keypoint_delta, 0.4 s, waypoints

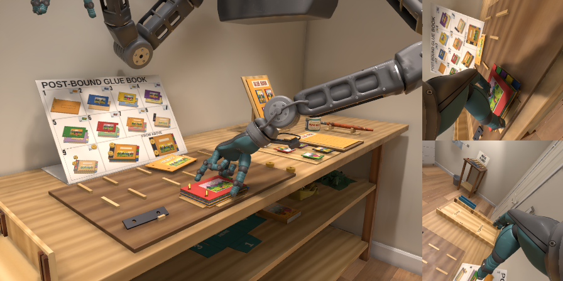R -331 -100 831, 0 100 0, -69 0 -73, 96, tips 15 -12 123, 21 106 124, 4 106 125, -13 107 122. L 24 300 750, -40 81 -43, 64 -9 -77, 66, tips 16 -2 125, 21 -42 64, 4 -125 121, -10 -41 66. Base. Camera 333, 0 24 97, 100 0 0

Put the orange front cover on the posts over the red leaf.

R500500500 L491480517504500495497501501t500500500i499500500m500500500r500500500
